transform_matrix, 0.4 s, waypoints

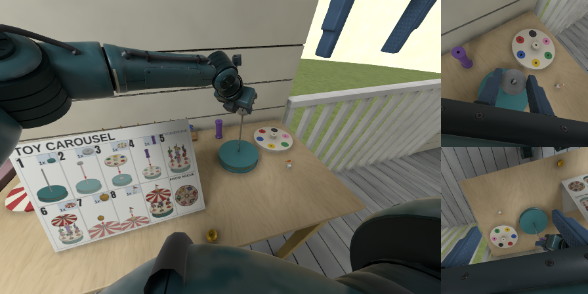R 310 -277 462, 0 0 -100, 0 100 0, 110. L 553 -211 246, 47 -50 -73, -73 -68 0, 38. Base. Head -14 42. Camera 110 -20 498, 72 -18 -67, -24 -97 0
right matrix: -1.000 0.000 0.000 0.310 0.000 1.000 0.001 -0.277 0.000 0.001 -1.000 0.462; gripper: 0.110
left matrix: 0.500 -0.730 0.467 0.553 -0.529 -0.684 -0.503 -0.211 0.686 0.005 -0.728 0.246; gripper: 0.038
base: 0.000 0.000 0.000
head: -0.245 0.734

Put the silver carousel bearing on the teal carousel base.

right matrix: -1.000 0.000 0.000 0.311 0.000 1.000 0.001 -0.277 0.000 0.001 -1.000 0.462
left matrix: 0.503 -0.727 0.467 0.553 -0.524 -0.687 -0.504 -0.212 0.687 0.009 -0.726 0.129; gripper: 0.028
